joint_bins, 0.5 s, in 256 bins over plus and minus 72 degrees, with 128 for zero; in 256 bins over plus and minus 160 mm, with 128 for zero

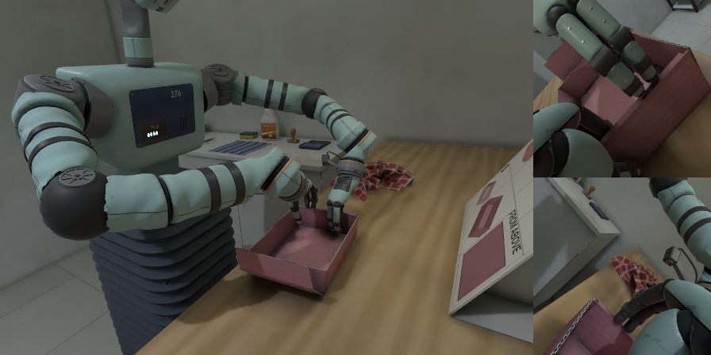R joints 69 37 -68 94 113 -47 -28, 446 62 57, -1 28 -96, -7 96 28, 44, tips 13 11 104, 17 67 105, 3 68 105. L joints 68 50 -68 87 119 -60 -32, 508 103 17, 0 0 -100, -5 100 0, 5, tips 13 -35 104, 17 -52 106, 4 -52 105. Torso joints 230. Base. Camera 746 -498 376, -54 77 -34, 83 55 -8

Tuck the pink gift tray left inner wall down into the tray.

128 128 128 128 128 128 128 89 128 128 128 128 126 128 128 143 133 128 128 128 128 128 128 128 100 128 143 128 128 119 128 128 118 129 128 128 128 128
